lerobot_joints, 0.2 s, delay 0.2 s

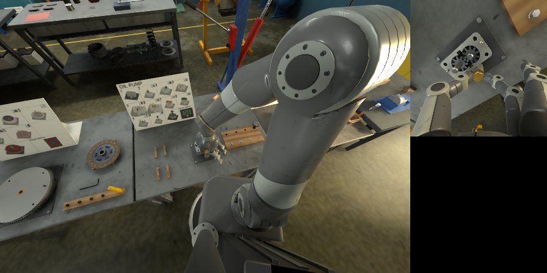R joints -10 14 29 142 -23 30 152, 321 199 79, 0 0 -100, -30 -95 0, 19, tips 0 -23 176, 30 98 175, 0 19 178, -30 97 175. Torso joints 759. Base. Head 8 60. Camera 6 166 791, 50 7 -87, 14 -99 0
{"j1.pos": -10.0, "j2.pos": 14.4, "j3.pos": 28.6, "j4.pos": 141.8, "j5.pos": -23.2, "j6.pos": 30.4, "j7.pos": 151.8, "grip.pos": 12, "thumb_x.pos": 0.0, "thumb_y.pos": -22.7, "thumb_z.pos": 175.6, "index_x.pos": 30.3, "index_y.pos": 98.5, "index_z.pos": 175.1, "middle_x.pos": 0.0, "middle_y.pos": 19.4, "middle_z.pos": 178.1, "ring_x.pos": -30.3, "ring_y.pos": 97.1, "ring_z.pos": 175.2, "t1.pos": 759.1, "forward.pos": 0.0, "left.pos": 0.0, "turn_left.pos": 0.0, "pan.pos": 8.0, "tilt.pos": 60.0}

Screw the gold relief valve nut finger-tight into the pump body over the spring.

{"j1.pos": -9.7, "j2.pos": 14.3, "j3.pos": 28.9, "j4.pos": 141.8, "j5.pos": -23.2, "j6.pos": 30.6, "j7.pos": 151.0, "grip.pos": 14, "thumb_x.pos": 0.0, "thumb_y.pos": -25.0, "thumb_z.pos": 175.6, "index_x.pos": 30.3, "index_y.pos": 99.0, "index_z.pos": 175.3, "middle_x.pos": 0.0, "middle_y.pos": 21.7, "middle_z.pos": 178.2, "ring_x.pos": -30.3, "ring_y.pos": 97.6, "ring_z.pos": 175.2, "t1.pos": 759.2, "forward.pos": 0.1, "left.pos": 0.0, "turn_left.pos": 0.0, "pan.pos": 8.0, "tilt.pos": 59.9}
